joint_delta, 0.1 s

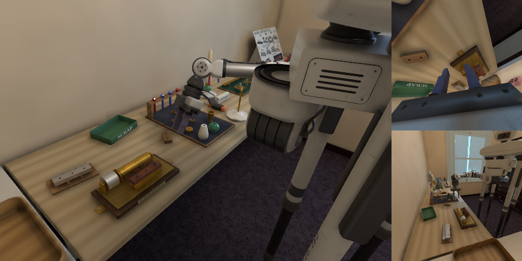R joints 112 90 -90 127 113 -71 146, 542 -188 911, 21 45 -87, -73 66 17, 37. Torso joints 627. Base. Camera 277 458 1348, 25 -81 -54, -95 -32 5

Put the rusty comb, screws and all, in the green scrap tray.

R471477498551494541492500 T498 B500500500
